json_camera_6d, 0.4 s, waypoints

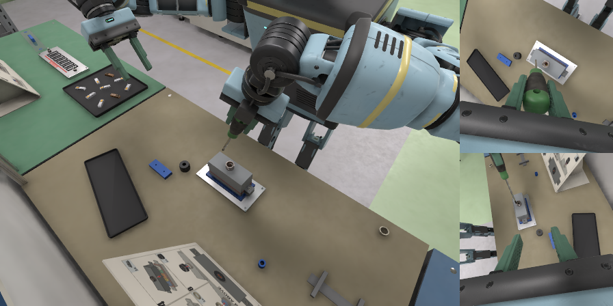R -219 -195 576, 46 84 29, -71 55 -44, 49. L 20 -64 529, -24 36 90, 87 49 4, 33. Base. Camera 1504, -1 -62 -78
{"right": {"position": [-0.219, -0.195, 0.576], "rotation": [0.528, 0.005, -0.849, -0.711, 0.548, -0.440], "gripper": 0.049}, "left": {"position": [0.020, -0.064, 0.529], "rotation": [0.430, -0.793, 0.432, 0.870, 0.492, 0.038], "gripper": 0.033}, "base": [0.000, 0.000, 0.000]}

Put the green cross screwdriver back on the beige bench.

{"right": {"position": [-0.124, -0.167, 0.556], "rotation": [0.526, 0.008, -0.851, -0.714, 0.548, -0.436], "gripper": 0.049}, "left": {"position": [-0.003, -0.074, 0.540], "rotation": [-0.208, -0.976, 0.064, 0.890, -0.162, 0.426], "gripper": 0.000}, "base": [0.001, 0.000, 0.000]}
